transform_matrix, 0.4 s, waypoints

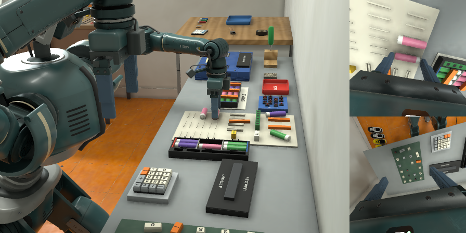R 319 -264 327, 0 0 -100, 0 100 0, 110. L 391 416 30, -1 0 -100, -1 100 1, 69. Base. Camera 564 -907 577, -21 89 -39, 98 22 -4
right matrix: -1.000 0.000 0.000 0.319 0.000 1.000 0.000 -0.264 0.000 0.000 -1.000 0.327; gripper: 0.110
left matrix: -1.000 -0.015 -0.009 0.391 -0.015 1.000 0.005 0.416 0.008 0.005 -1.000 0.030; gripper: 0.069
base: 0.000 0.000 0.000

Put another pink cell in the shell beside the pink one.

left matrix: -1.000 -0.014 -0.009 0.391 -0.014 1.000 0.005 0.416 0.009 0.005 -1.000 0.037; gripper: 0.054
